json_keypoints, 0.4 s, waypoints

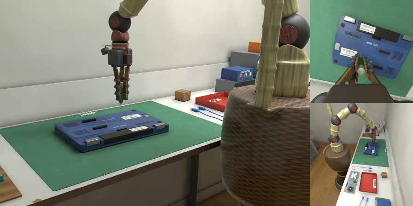R 531 292 135, -1 0 -100, -29 96 0, 13. Base. Camera -498 965 448, 74 -61 -27, -63 -78 2
{"arm": {"points": [531.9, 292.7, 255.0, 536.0, 276.5, 135.0, 526.6, 308.1, 135.0]}, "base": [0.0, 0.0, 0.000]}

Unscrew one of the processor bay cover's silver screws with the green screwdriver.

{"arm": {"points": [531.9, 293.7, 256.5, 525.5, 285.0, 136.6, 536.9, 301.5, 136.5]}, "base": [0.2, 0.1, 0.000]}
